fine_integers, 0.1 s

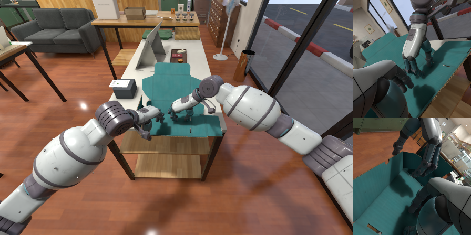R 724 -24 824, 18 2 -98, 4 100 2, 32, tips 21 33 153, 29 84 154, 5 85 155. L 625 102 864, 13 -7 -99, -90 41 -15, 81, tips 21 -7 154, 30 -109 155, 6 -109 155. Base. Head 0 47. Camera 219 0 1372, 68 0 -73, 0 -100 0
72363,-2410,82434,574,29645,299,3161,2108,3268,15297,2907,8412,15436,545,8527,15471,62521,10174,86386,-16500,25774,-1974,8138,2149,-679,15359,2994,-10853,15472,589,-10862,15467,0,0,0,-17,8218

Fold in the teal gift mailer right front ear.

72412,-2629,81319,563,29682,217,3249,2157,3222,15276,2976,8419,15443,542,8503,15426,65589,9901,84880,-16533,25841,-1607,8151,2137,-699,15362,2990,-10893,15469,592,-10905,15468,-12,-6,-1,-36,8214
